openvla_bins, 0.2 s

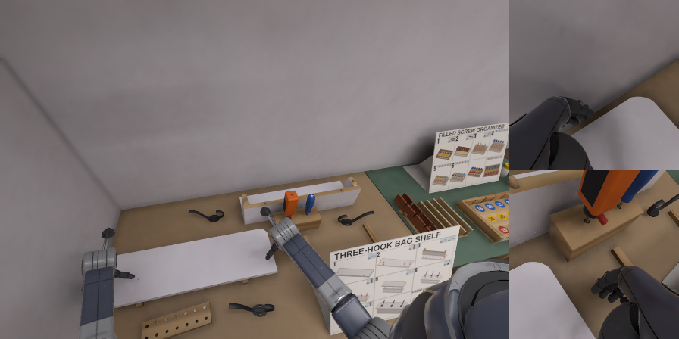R 82 305 798, -37 73 57, 74 -13 66, 72, tips 15 3 124, 21 90 126, 4 91 125, -12 91 121, -28 93 108. L -473 375 727, 16 58 80, 97 -26 -1, 96, tips 15 13 123, 21 -106 124, 4 -107 125, -12 -107 122, -28 -104 102. Base. Camera 1706, 0 -70 -71

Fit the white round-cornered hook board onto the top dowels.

128 134 135 128 128 128 193 128 128 128 128 128 128 128 128 128 128 128 128 128 128 128 128 133 134 128 128 128 255 128 128 128 128 128 128 128 128 128 128 128 128 128 128 128 128 128 128
